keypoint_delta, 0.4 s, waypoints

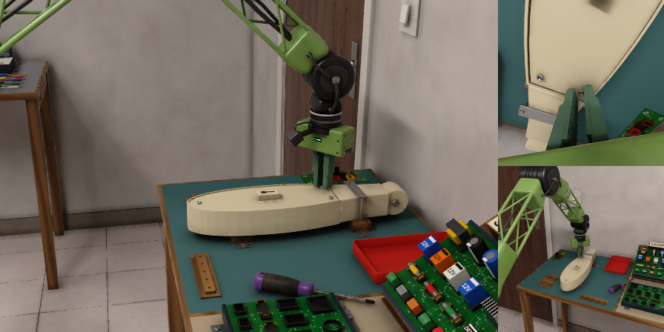R 154 546 1292, 0 100 0, -76 0 65, 11. Base. Camera 1414, 0 36 93, 100 0 0

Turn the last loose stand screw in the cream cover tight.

R500503501491501508508500493 B500500500
